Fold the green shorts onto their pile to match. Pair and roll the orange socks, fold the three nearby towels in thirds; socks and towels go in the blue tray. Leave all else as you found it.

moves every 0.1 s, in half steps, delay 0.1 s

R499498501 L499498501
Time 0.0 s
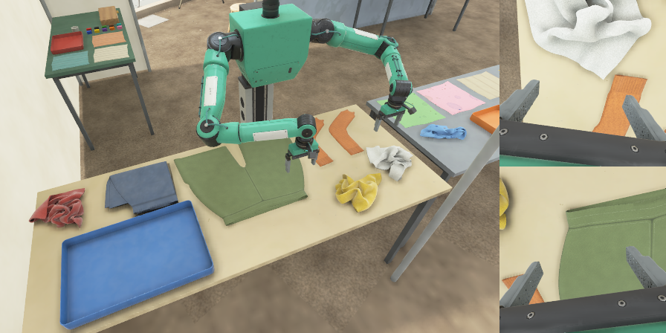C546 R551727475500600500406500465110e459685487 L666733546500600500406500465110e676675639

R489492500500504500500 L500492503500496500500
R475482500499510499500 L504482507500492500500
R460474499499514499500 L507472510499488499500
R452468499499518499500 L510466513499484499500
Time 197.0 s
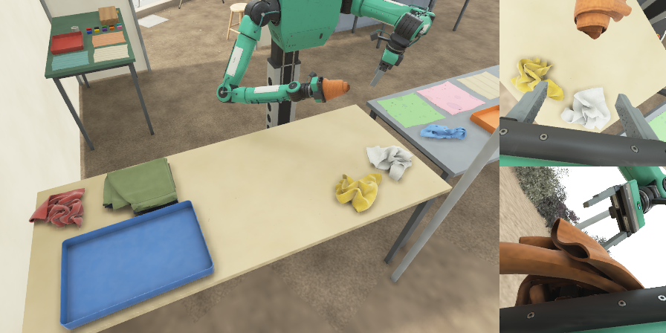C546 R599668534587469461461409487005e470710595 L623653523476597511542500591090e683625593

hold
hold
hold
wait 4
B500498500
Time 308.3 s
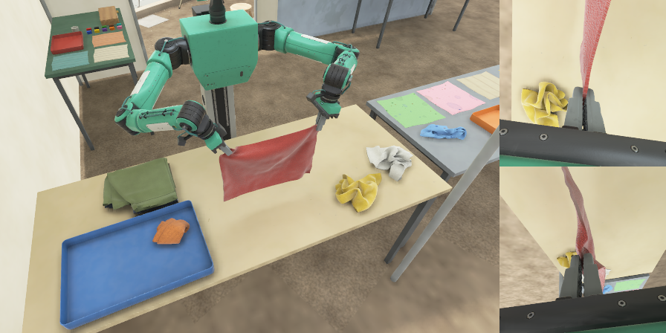C546 R480680450547587517466500594004e385670491 L564681481484599494465500594003e604652569

L500498503
R503496503
hold
hold
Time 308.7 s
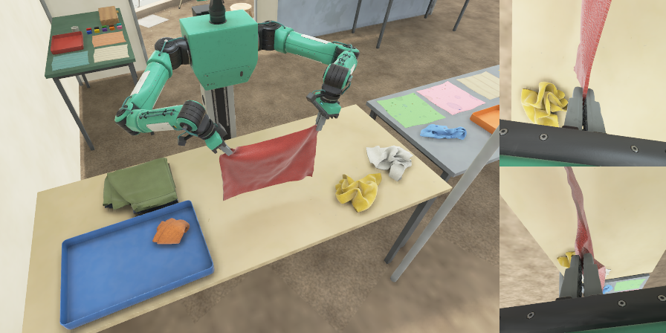C546 R481680450547587517466500594004e385670490 L564681481484599494465500594003e604652569

hold
hold
hold
hold
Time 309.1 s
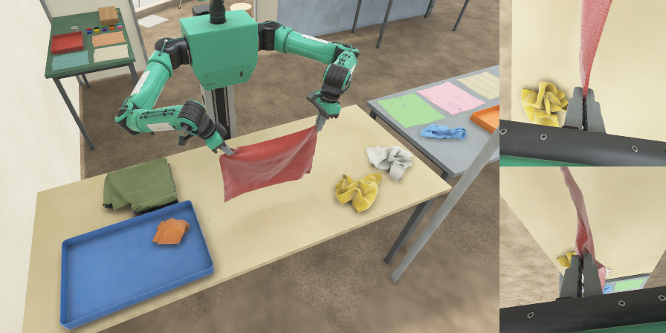C546 R481680450547587517466500594004e385670490 L564681481484599494465500594003e604652569

hold
hold
hold
hold
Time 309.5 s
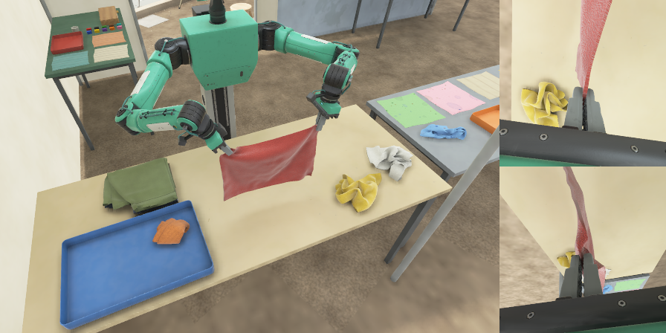C546 R481680450547587517466500594004e385670490 L564681481484599494465500594003e604652569

hold
hold
hold
hold
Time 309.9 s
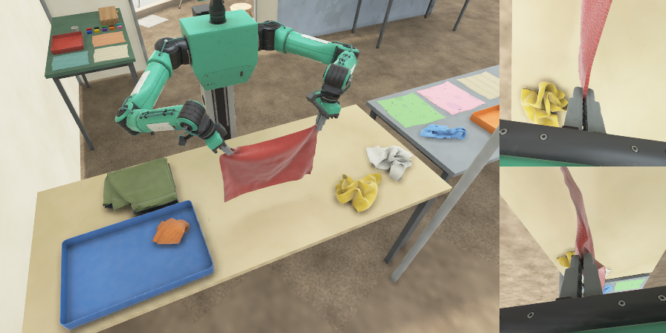C546 R481680450547587517466500594004e385670490 L564681481484599494465500594003e604652569

hold
hold
hold
hold
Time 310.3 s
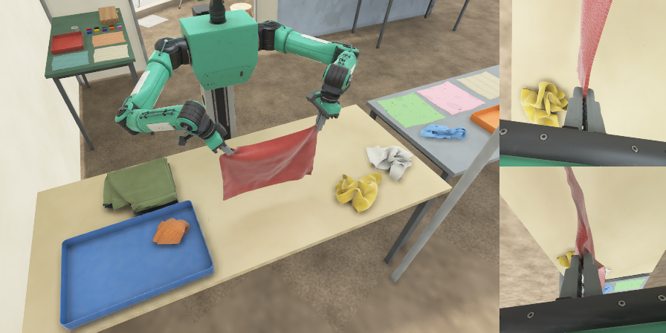C546 R481680450547587517466500594004e385670490 L564681481484599494465500594003e604652569

hold
hold
hold
hold
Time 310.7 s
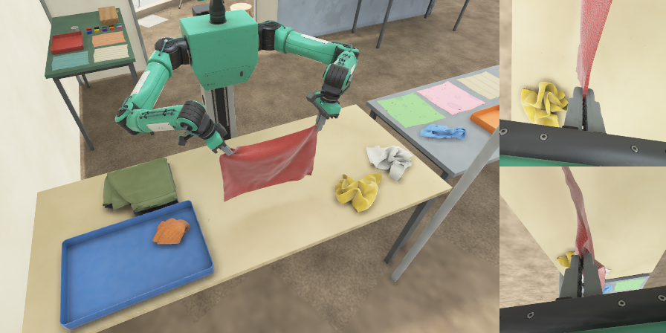C546 R481680450547587517466500594004e385670490 L564681481484599494465500594003e604652569

hold
hold
hold
hold
hold
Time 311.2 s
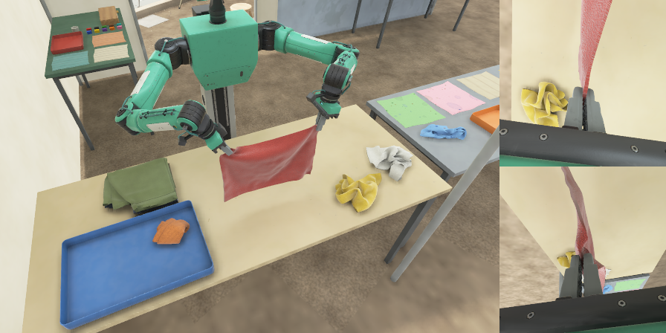C546 R481680450547587517466500594004e385670490 L564681481484599494465500594003e604652569

hold
hold
hold
hold
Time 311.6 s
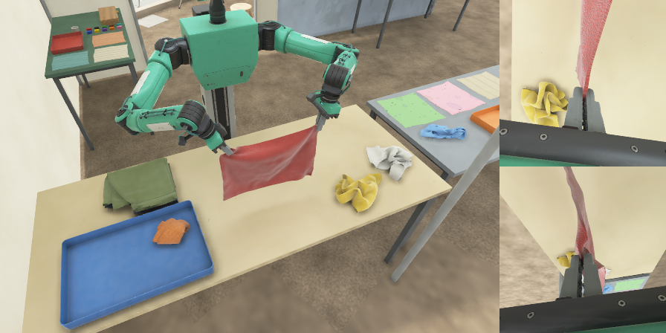C546 R481680450547587517466500594004e385670490 L564681481484599494465500594003e604652569

hold
hold
hold
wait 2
R496526507 L500524506497500500500
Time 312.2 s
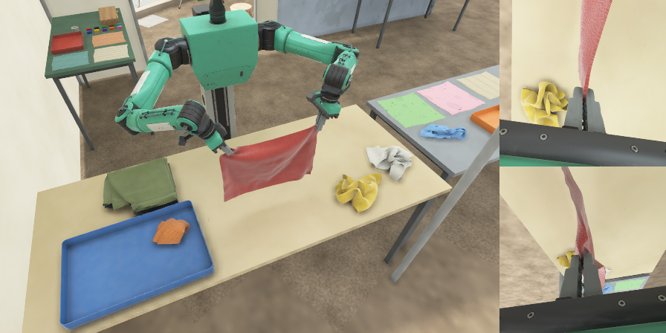C546 R481680450547587517466500594004e385670490 L564681481484599494465500594003e604652569

R493554510496500499500 L500554511496500499500
R490576513493500498500 L500574517493502498500
R487580518492500497500 L497578523490502496500
R485574531489498494500 L491574534487500496500
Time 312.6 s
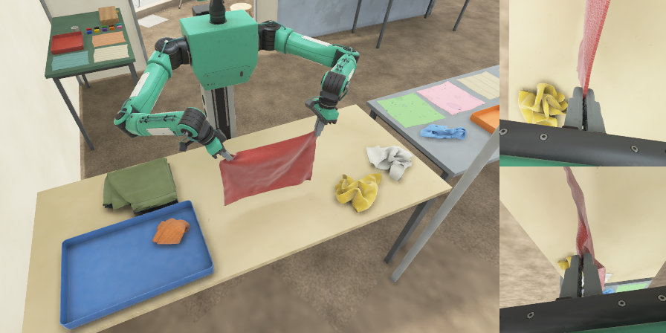C546 R479695452548587513466505594004e379679494 L564695484486598489466505594003e607660574

R484562541486498494500 L484564541485500495500e525530549
R481554549483500494500 L481556549483500494500
R479552553485500493500 L479552553485500493500
R479552553486500494500 L479552553486500494500
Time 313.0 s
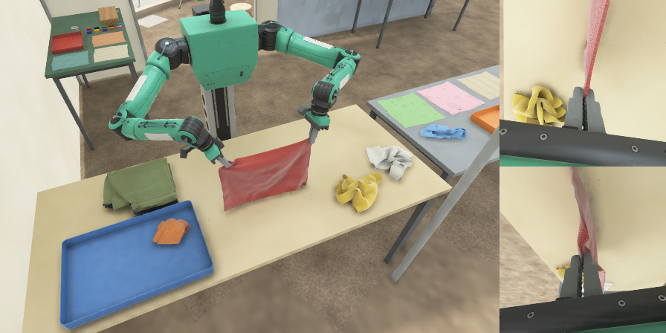C546 R475708462552585503466517592004e367687502 L560709494490597478466518592003e613666586

R479552551486500494500e450520534 L479550551487502496500
R479552553487498496500e448516536 L479552553487502496500
R479548553487498496500 L481548555487500496500
R479548556487500496500 L479548556487500496500
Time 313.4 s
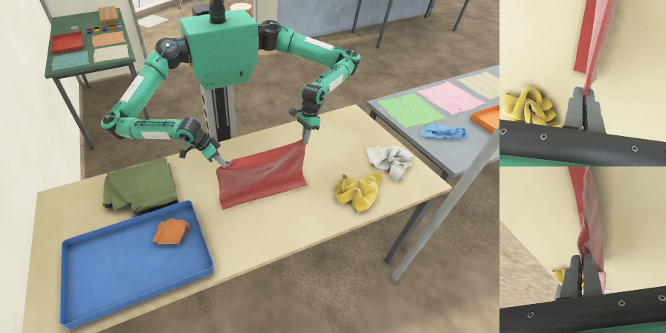C546 R472718472555584496466526590004e356691510 L557719503493595470467526591003e616671596

R479546556487500496500 L479546556487500496500
R476548556486500494500 L479548556487500496500
R478548555486500494500 L478548555487500496500
R478546555486500494500 L478548555486500494500
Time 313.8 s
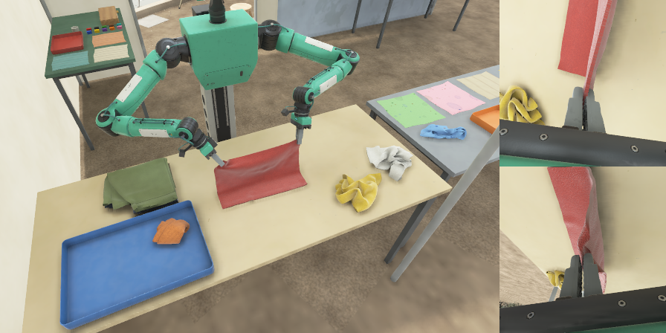C546 R467730485558580487468537587004e346694519 L552731516496591460468537587003e618676606

R478548555486500494500 L479548556486500494500
R479548553487500496500 L479546553487500496500
R481548555487500496500 L478548555487500496500
R479548556486500494500 L479548553486500494500
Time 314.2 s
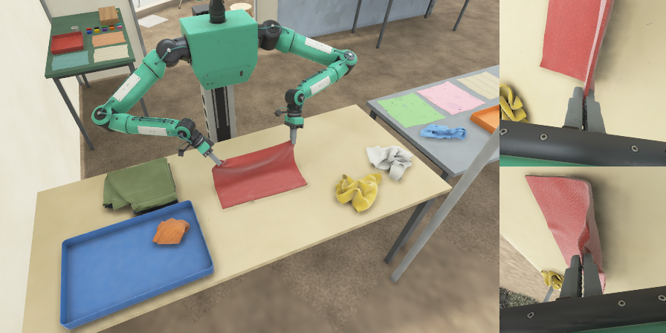C546 R463741497561577479470547583004e338696529 L548741528499587451470547583003e618682615

R479546556486500494500e471508542 L479548556486500494500
R478546555486500494500 L479546556486500494500
R478546558487500496500 L478546558486500494500e492528535
R475550563485500495500 L478550563486500494500e488530537
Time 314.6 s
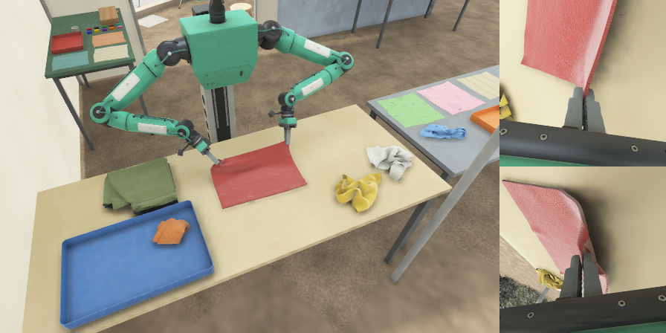C546 R458751509564572472472556578004e332698539 L543752540503582442472556578003e617689623

R473550567485500495500 L475552569486500494500e486534541
R476544562487500496500e477522569 L476544562487500496500
R481532546490500496500e483522566 L482532545489500497500
R490518524e491516542 L491516522
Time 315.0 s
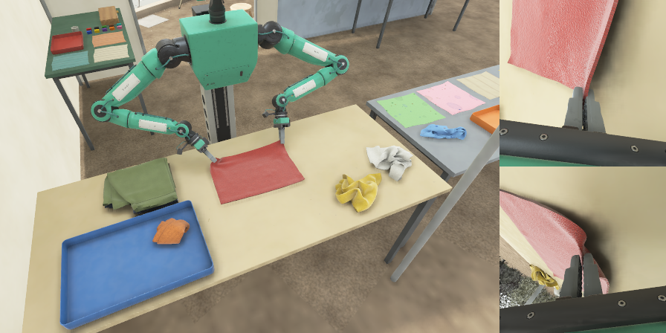C546 R454760521566567466473563573004e328703554 L539761552505577436473563573003e614695631

R497506508497500500500 L497504508
R500500500 L500500500
hold
L499498501499500499500
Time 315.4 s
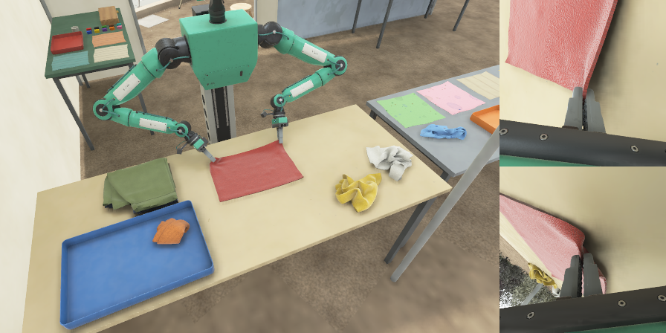C546 R453762522566567465473564572004e327704556 L538763554505576435474564572003e614695632

hold
hold
R499498501499500499510
R500498500499500499508
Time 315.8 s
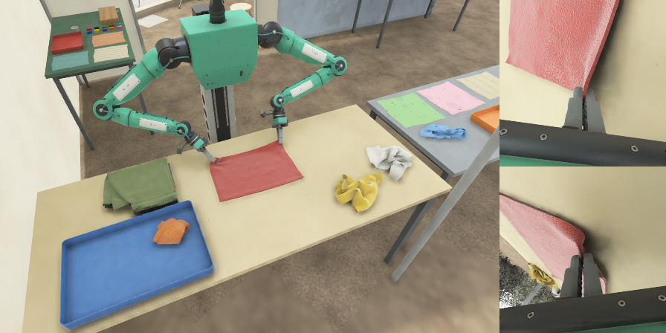C546 R453762522566567465473564572004e327704556 L538763554505575435474564572003e614695632

hold
R500498503500500500497
R500498503500500500494
hold
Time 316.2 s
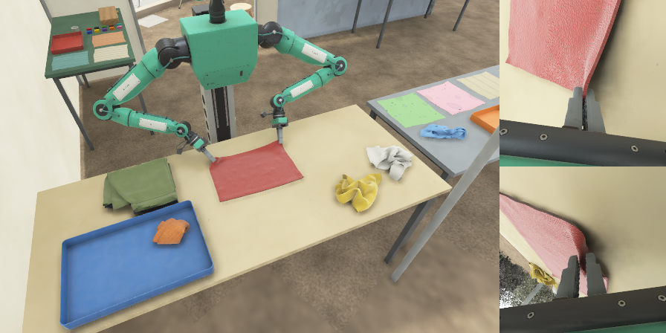C546 R453762522566566465474564572005e327704556 L538763554505576435474564572003e614695632

R499500501500500500507
R499500501
hold
hold
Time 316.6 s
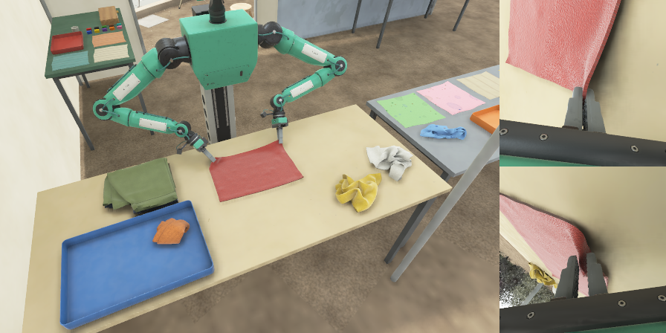C546 R453762522566566465474564572012e327704556 L538763554505576435474564572003e614695632

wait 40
R499498501500500500512
hold
hold
hold
R499498501
R489492508e491492511
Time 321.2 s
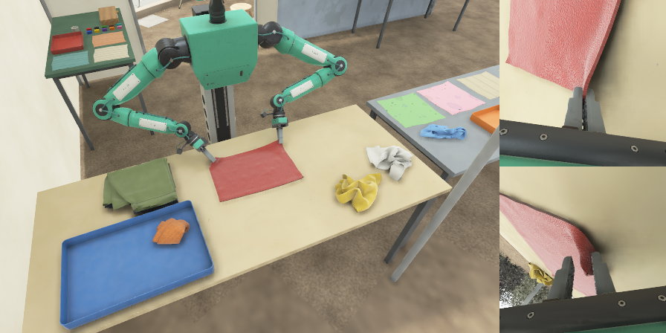C546 R453762522566566465474564572024e327703556 L538763554505576435474564572003e614695632

R477484514e480484525
R470474518e474474528
R471468516e474468522
R483466511500496503500e483470500
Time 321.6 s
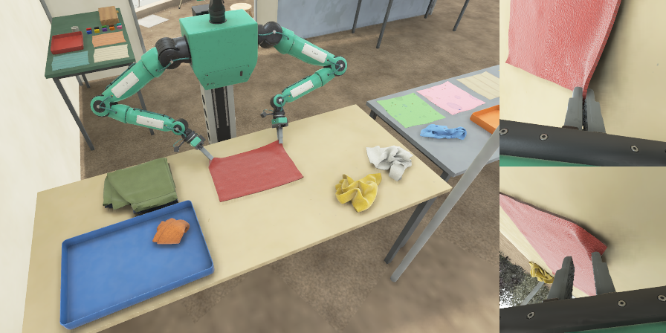C546 R447757525566566465474564572024e322698561 L538762554505575435474564572003e614695632

R499466501500492506500
R511464495500488511500
R517462495503484517506
R520464495502480520500
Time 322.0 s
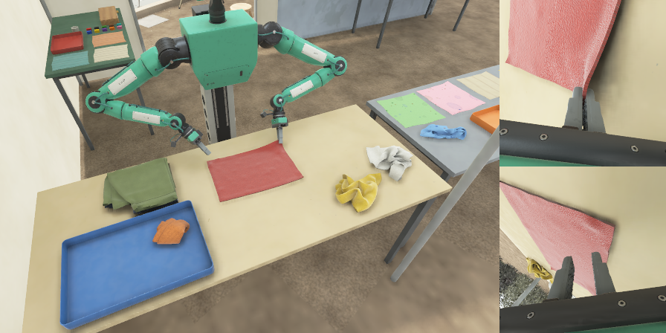C546 R448750525564571470465562570024e323695553 L538763554505576435474564572003e614695632

R523464495502476523500
R526466495504472524500
R530470493502472526500
R533476491501472524500
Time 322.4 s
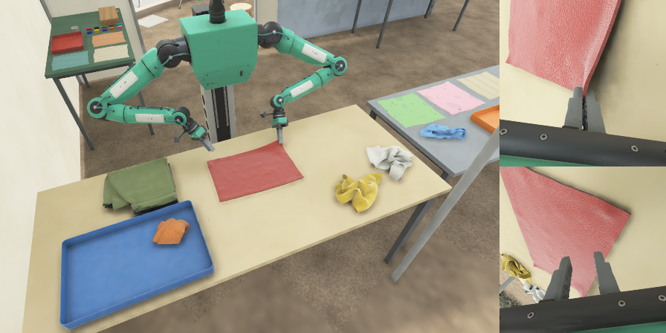C546 R454742523554583484440551562030e332699540 L538763554506576435474564572003e614695632

R534482489501474521504
R534490489500476520500
R538496488501476518500
R546500487500474517500e580520442
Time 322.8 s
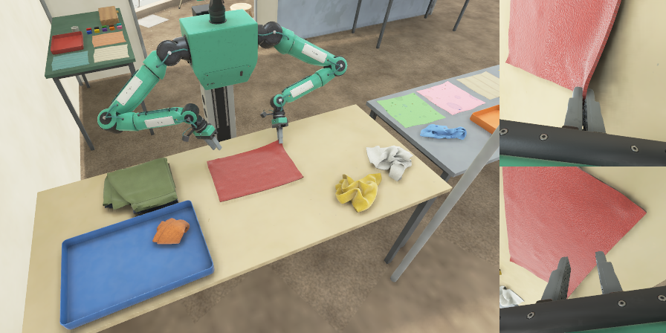C546 R461740521544590493424541550034e347706527 L538763554505576435474564572003e614695632

R555500483500472517500
R565502481500470517500
R573502480500468517500
R580504479497466517500
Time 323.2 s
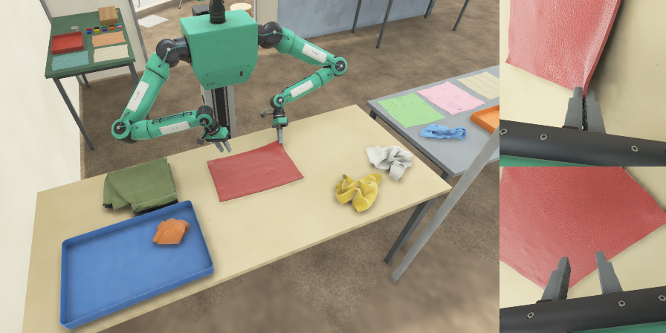C546 R474741516532595502410530532034e368709514 L538763554506576435474564572003e614696632

R585504476495466515500
R592504475494466517500
R595504475494468517500
R597504474494468514500
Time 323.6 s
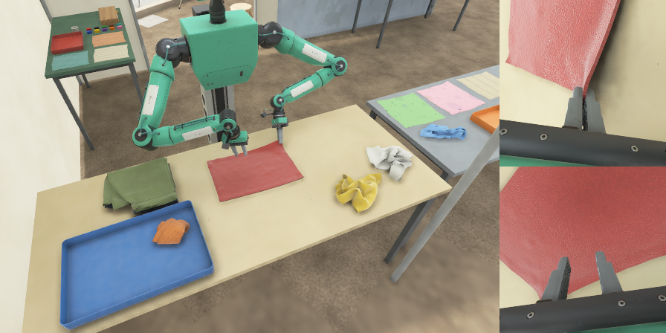C546 R493742510518598506402518507034e396708505 L538763554506576435474564572003e614696632

R597506474493468513500
R598506475494470511500 L499498501
R598506475493474510500e616464494
R597508476491476508500
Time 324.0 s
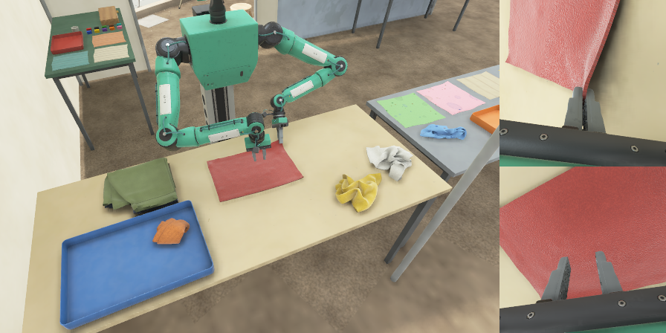C546 R517744503506600504402506481034e422702501 L539763554505576435474564572003e614695632

R595510478493478507500
R589512480496484504500
R587512483496488501500
R579516487496492501500
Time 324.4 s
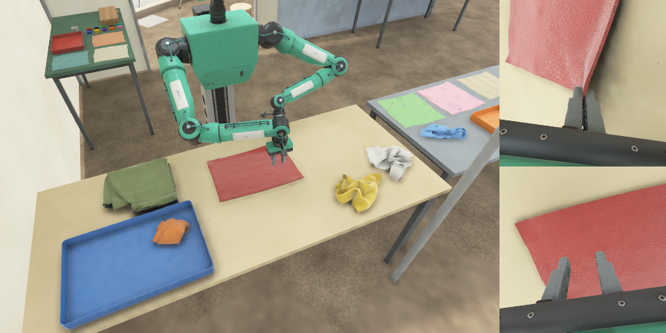C546 R535746499500600502405501469034e444696505 L539763554505576435474564572003e614695632

R574524490497494500500
R567546494
R555562497
R533546499
